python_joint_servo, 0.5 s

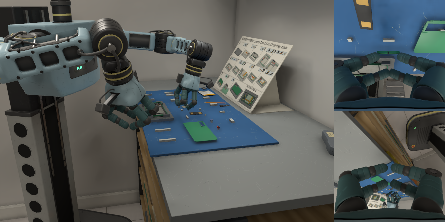R joints 78 85 -66 112 108 -88 -140, 418 -321 139, 7 33 -94, -98 19 0, 4, tips 19 -10 109, 19 10 109, -19 9 109, -19 -10 109. L joints 82 30 -85 88 -79 93 -7, 450 80 50, -27 -13 -95, 43 -90 0, 27, tips 19 20 109, 19 -23 109, -19 -6 108, -19 6 108. Torso joints 651. Base. Camera 651 -918 401, -23 91 -33, 97 24 -1
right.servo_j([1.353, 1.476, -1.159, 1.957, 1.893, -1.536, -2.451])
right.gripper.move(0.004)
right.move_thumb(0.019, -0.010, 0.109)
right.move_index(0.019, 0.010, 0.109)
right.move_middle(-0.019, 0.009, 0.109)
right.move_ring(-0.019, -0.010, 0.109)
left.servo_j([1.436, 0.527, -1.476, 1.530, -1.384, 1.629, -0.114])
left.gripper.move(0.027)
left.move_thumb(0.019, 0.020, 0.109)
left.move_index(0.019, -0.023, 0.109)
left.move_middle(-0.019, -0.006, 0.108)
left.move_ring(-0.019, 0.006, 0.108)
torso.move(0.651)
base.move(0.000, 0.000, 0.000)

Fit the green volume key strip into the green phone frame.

right.servo_j([1.354, 1.477, -1.159, 1.959, 1.893, -1.536, -2.450])
right.move_index(0.019, 0.011, 0.109)
right.move_middle(-0.019, 0.010, 0.109)
left.servo_j([1.424, 0.606, -1.473, 1.704, -1.380, 1.610, -0.023])
left.gripper.move(0.012)
left.move_thumb(0.019, 0.017, 0.107)
left.move_index(0.019, -0.018, 0.107)
left.move_middle(-0.019, -0.004, 0.107)
left.move_ring(-0.019, 0.004, 0.107)
